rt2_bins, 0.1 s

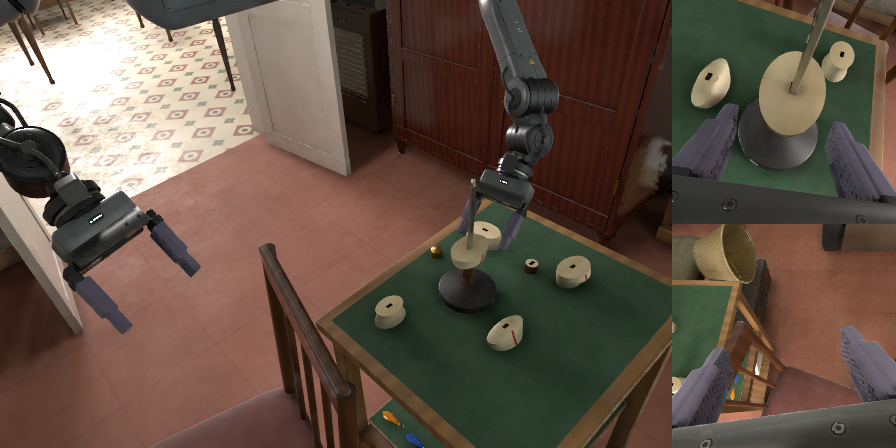R 531 -304 390, 67 30 -68, 41 -91 0, 94. L 471 276 126, 24 -72 -64, -95 -32 0, 77. Base. Camera 1032 -280 820, -71 31 -63, 49 86 -12

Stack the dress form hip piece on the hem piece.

0 128 128 128 128 128 128 0 125 133 127 129 129 143 46 128 128 128
